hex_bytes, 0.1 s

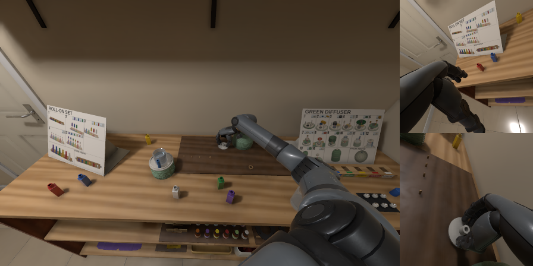R 146 578 623, 0 100 -1, -84 1 54, 32, tips 17 22 124, 26 71 125, 6 71 124, -13 40 67. L -553 320 52, -1 100 -1, 46 0 -89, 96, tips 17 13 122, 29 -106 123, 6 -107 125, -18 -107 121. Base. Head -27 38. Camera 612, 0 62 78, 100 0 0

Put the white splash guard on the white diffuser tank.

800800800800800800A8E800800800800800800800800800800800800800800800800800800000800800800800800800800800800800800800800800800800800
